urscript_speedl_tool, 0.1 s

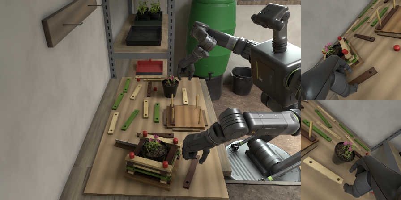R 177 618 1201, 0 100 0, -100 0 5, 21, tips 15 21 124, 15 72 125, 6 43 74, -10 40 66, -21 39 60. L 141 638 620, -1 100 0, 92 1 -39, 21, tips 15 -22 124, 15 -72 126, 6 -44 74, -10 -40 66, -21 -39 60. Base. Camera 709, -1 53 85, 100 2 0

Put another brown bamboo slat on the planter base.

speedl(in_tool([0.010, -0.003, 0.034, 0.00, 0.00, 0.00]), a=5) # right
rq_move(197) # right
set_thumb([0.000, 0.000, 0.000]) # right
set_index([0.000, 0.000, 0.000]) # right
set_middle([0.000, 0.000, 0.000]) # right
set_ring([0.000, 0.000, 0.000]) # right
set_little([0.000, 0.000, 0.000]) # right
speedl(in_tool([0.000, 0.000, 0.000, 0.00, 0.00, 0.00]), a=5) # left
rq_move(199) # left
set_thumb([0.000, 0.000, 0.000]) # left
set_index([0.000, 0.000, 0.000]) # left
set_middle([0.000, 0.000, 0.000]) # left
set_ring([0.000, 0.000, 0.000]) # left
set_little([0.000, 0.000, 0.000]) # left
set_base([0.000, 0.000, 0.00])
